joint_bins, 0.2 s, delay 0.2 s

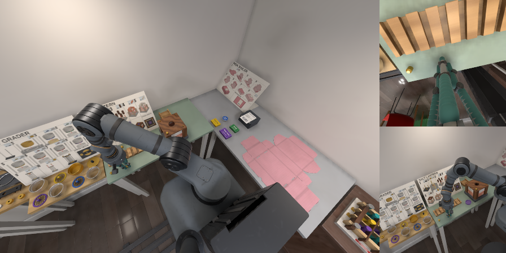R joints -26 -19 57 104 -5 22 11, 459 336 15, 0 0 -100, 48 -88 0, 15. Torso joints 875. Base. Camera 3 131 839, 50 -31 -81, -52 -85 0

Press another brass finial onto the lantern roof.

128 128 125 130 127 130 128 15 128 128 128 128
